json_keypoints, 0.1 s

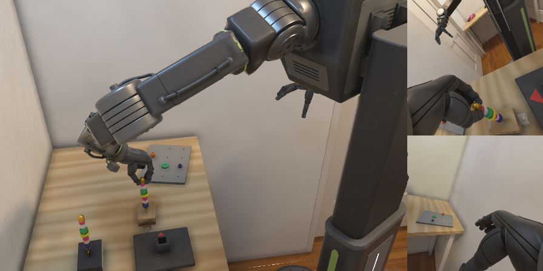R 280 -142 206, 19 47 -86, 91 25 34, 81, tips 13 -10 103, 18 89 104, 3 90 105, -11 90 102, -24 88 86. L 337 382 139, 0 0 -100, 12 99 0, 6, tips 12 -30 104, 19 -49 105, 4 -48 105, -9 -36 47, -18 -35 43. Base. Camera -451 785 882, 65 -51 -57, -62 -78 -1
{"right": {"points": [256.7, -198.5, 309.1, 234.2, -154.3, 188.8, 325.3, -129.0, 223.1], "thumb": [12.6, -10.4, 103.3], "index": [17.7, 89.0, 104.3], "middle": [3.3, 89.6, 105.3], "ring": [-10.5, 89.9, 102.2], "little": [-23.6, 87.9, 85.7]}, "left": {"points": [337.1, 382.4, 259.2, 338.5, 394.8, 139.2, 335.5, 368.9, 139.3], "thumb": [11.6, -30.2, 103.7], "index": [18.7, -49.5, 105.3], "middle": [3.8, -48.2, 105.0], "ring": [-8.7, -36.3, 47.3], "little": [-18.3, -35.0, 42.8]}, "base": [0.0, 0.0, 0.000]}

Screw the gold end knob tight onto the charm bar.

{"right": {"points": [256.8, -198.6, 309.1, 234.1, -154.3, 188.9, 325.2, -129.0, 223.0], "thumb": [12.5, -10.3, 103.3]}, "left": {"points": [337.5, 381.3, 259.5, 342.6, 390.2, 139.5, 333.0, 372.7, 139.5], "thumb": [10.7, -52.1, 93.8], "index": [16.9, -35.5, 99.9], "middle": [4.2, -38.4, 100.1], "ring": [-9.0, -35.6, 47.0], "little": [-17.8, -34.3, 43.0]}, "base": [-0.2, 0.0, 0.000]}
